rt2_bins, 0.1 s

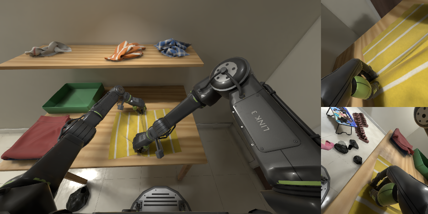R 339 97 24, 3 0 -100, -10 100 0, 0, tips 18 44 121, 22 59 125, 2 47 126, -13 47 122, -28 49 109. L 608 143 22, 4 0 -100, -15 99 -1, 0, tips 17 -45 121, 21 -60 125, 4 -57 124, -12 -53 121, -27 -54 109. Base. Head 0 46. Camera 105 1 603, 69 0 -72, 0 -100 0

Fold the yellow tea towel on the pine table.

0 128 128 135 128 125 127 255 128 128 128 128 126 128 128 128 128 128 128 128 128 128 128 127 128 134 128 123 126 254 128 128 128 128 128 128 128 128 128 128 128 128 128 128 128 128 128 128 128 128
